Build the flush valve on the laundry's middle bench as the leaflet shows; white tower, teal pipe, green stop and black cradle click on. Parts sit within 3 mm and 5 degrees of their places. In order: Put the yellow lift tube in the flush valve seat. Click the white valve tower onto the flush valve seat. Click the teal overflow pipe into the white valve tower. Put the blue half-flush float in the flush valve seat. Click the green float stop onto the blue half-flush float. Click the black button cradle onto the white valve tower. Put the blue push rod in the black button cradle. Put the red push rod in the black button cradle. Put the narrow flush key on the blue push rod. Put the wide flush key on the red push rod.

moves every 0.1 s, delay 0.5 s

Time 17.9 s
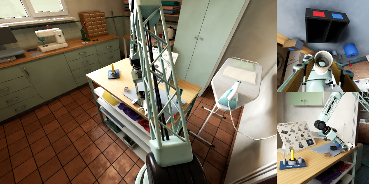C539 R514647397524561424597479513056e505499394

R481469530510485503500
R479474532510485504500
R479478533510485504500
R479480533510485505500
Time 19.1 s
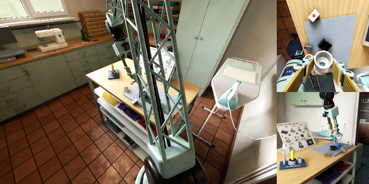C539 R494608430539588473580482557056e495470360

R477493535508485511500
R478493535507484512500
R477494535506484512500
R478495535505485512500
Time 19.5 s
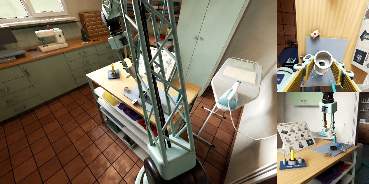C539 R484603445532594491568484572056e494468355

R478496535505485513500
R478497536504485513500
R477497535504485514500
R477498535503485514500
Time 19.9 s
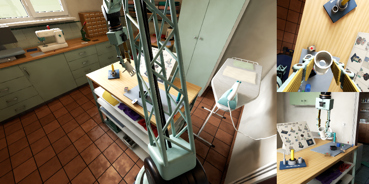C539 R475599459518598505552487584056e496467354

R478499535502485514500
R478499535502485513500
R479501534501485513500
R478500534500485514500
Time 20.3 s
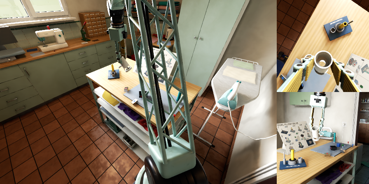C539 R465597474500599511534490593056e498469359

R479502534499486514500
R479503533498486514500
R479504532498485514500
R481505531498486513500
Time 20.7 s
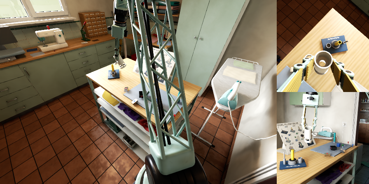C539 R455596488480598510514493599056e500476370

R482506528497487513500
R484506523496489512500
R487507520496490511500
R490508515496491509500
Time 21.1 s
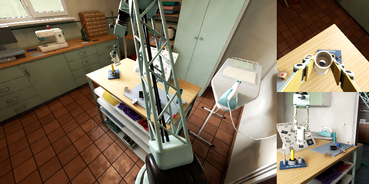C539 R446596502463593501493497600056e501490386

R494511510497493508500
R497512505498495506500
R499510502
R500508500499500501500
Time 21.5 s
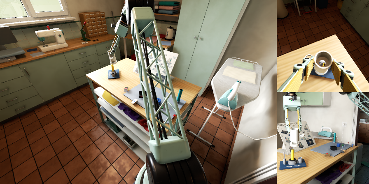C539 R439597513452587488475499597056e501513405

hold
hold
hold
R500511500
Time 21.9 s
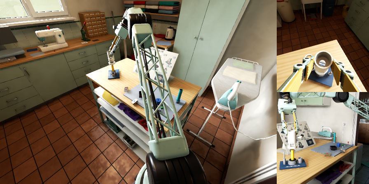C539 R437601517446582481465500594056e501531416

R499522500501500500500
R499533501
R500534500
R500531500
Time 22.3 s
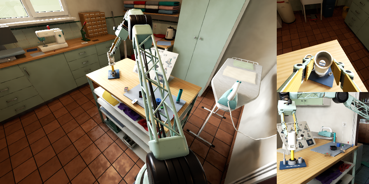C539 R437602517446582480466500594056e502532417

R500524500
R501517500
R500512500
R500509500
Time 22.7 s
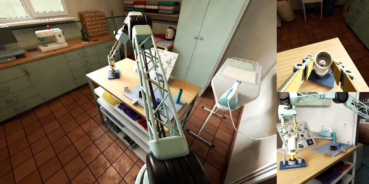C539 R437610517446582480465500594056e501533417

R500508500
R500509500
R500513501
R501517501
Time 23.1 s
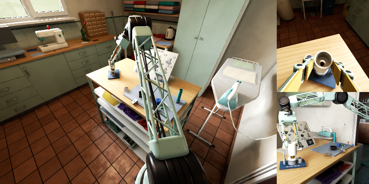C539 R437622517446582481466499594056e501535418

R502519501
R502520502500501498500
R499515501
R499513500
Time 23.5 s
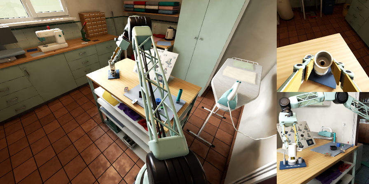C539 R436624517446582481466499594056e501534418

hold
hold
R497507499
R497502499
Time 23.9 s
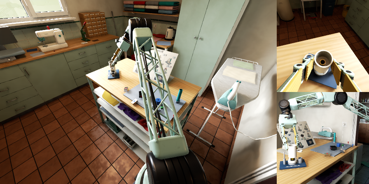C539 R437627517444581481466499594056e502536419

R497500499
R497498499
hold
hold
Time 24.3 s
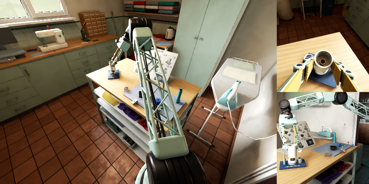C539 R437627517444581481466499594056e502536419

hold
R498499499
R498500499500500500516
hold
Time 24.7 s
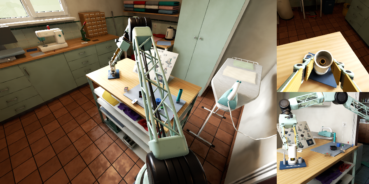C539 R437627517446582481466499594056e501535418

hold
hold
hold
hold
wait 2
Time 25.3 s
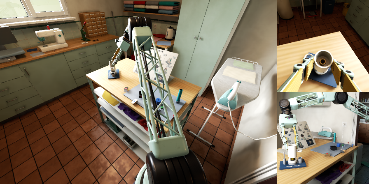C539 R437627517446582481466499594056e501535418

R500489500
R500477500
R502463498500502499500
R505459496500503499480
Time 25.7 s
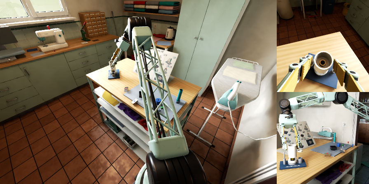C539 R437627517446582481466499594072e501535418

R513462490500506498500
R522473484500509497500
R527478479501510496500
R532480476501511495500
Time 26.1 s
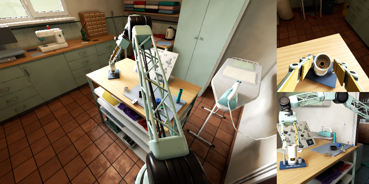C539 R437622517446582482466499594072e501533417

R534483474501511494500
R539485470500512494500
R543487468499513493500
R545488465499513492500
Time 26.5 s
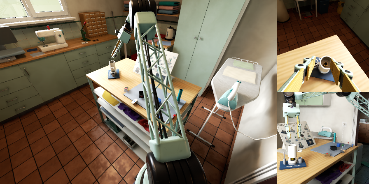C539 R443607511447584488477499597052e504518409

R544490466499513492500
R545492465498513492500
R546493466498513492500
R545495465497513492500
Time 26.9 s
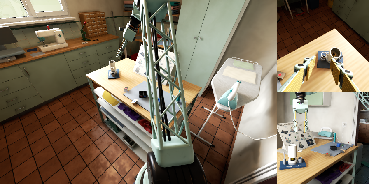C539 R459600500450587499495499600052e512494391

R545496465497513492500
R545497466496512493500
R545497465496512493500
R546499466496513493500
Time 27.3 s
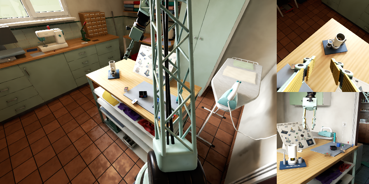C539 R478596485457590508516498599052e519475371

R545499465495513493500
R546500466495513493500
R546501466495513493500
R546501466495513493500
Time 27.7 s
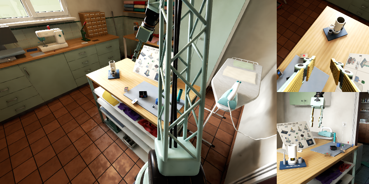C539 R497595469466593514535499593052e525464354

R546502466495513494500
R546504466494514494500
R546505466494514494500
R545506467494514494500
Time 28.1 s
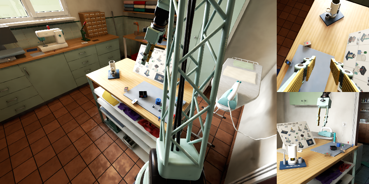C539 R517595454476596516553499584052e529456340

R546507465493514494500
R546509466493514494500
R545511467493514495500
R544514467493514495500
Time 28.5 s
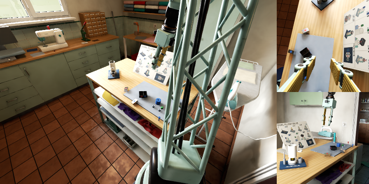C539 R536596439484598515570500572052e533452328

R544517468493514495500
R539520471493514495500
R533523477494512496500
R522525485495509497500
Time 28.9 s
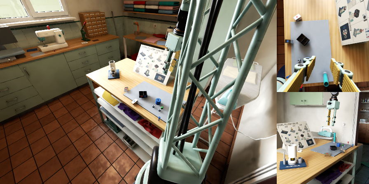C539 R555599424492599511583501556052e537450320

R512524492496506497500
R505518498497503497500
R502512501
R501506501
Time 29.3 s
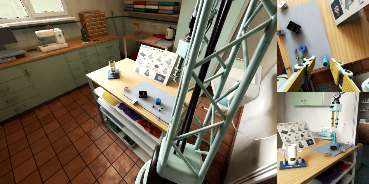C539 R572607410497600505593501537052e542450319

hold
hold
hold
R499508501
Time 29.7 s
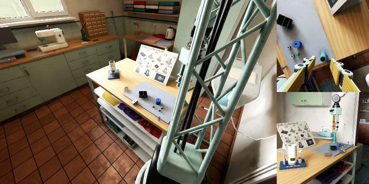C539 R577616407499600501595501530052e546452324

R499518501500500500486
R499524501
R500524500
R500521499
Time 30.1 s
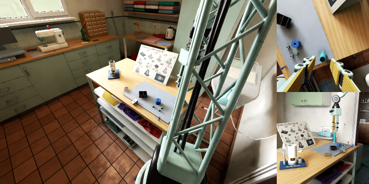C539 R577617407500600500595500530052e546452326

R500517500
R500510500
R500506500
hold
